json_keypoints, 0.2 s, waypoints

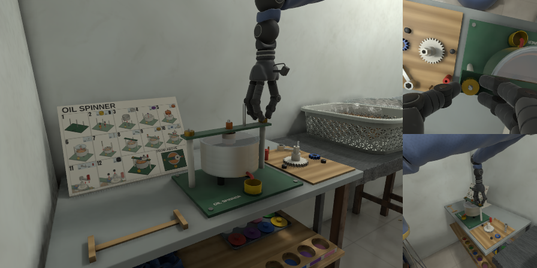R 714 -226 210, 0 1 -100, 25 97 1, 27, tips 0 -26 176, 15 24 178, -15 24 178. Base. Camera 348 505 353, 65 -72 -25, -75 -66 -4
{"arm": {"points": [713.0, -227.2, 330.0, 707.6, -249.2, 209.8, 719.4, -203.3, 210.2], "thumb": [0.0, -25.7, 176.1], "index": [15.2, 24.3, 178.0], "middle": [-15.2, 24.1, 177.6]}, "base": [0.0, 0.0, 0.000]}

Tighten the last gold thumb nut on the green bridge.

{"arm": {"points": [714.1, -227.5, 330.0, 718.6, -250.2, 209.8, 710.0, -203.4, 210.1], "thumb": [0.0, -25.2, 176.0], "index": [15.2, 23.8, 178.0], "middle": [-15.2, 23.8, 177.5]}}
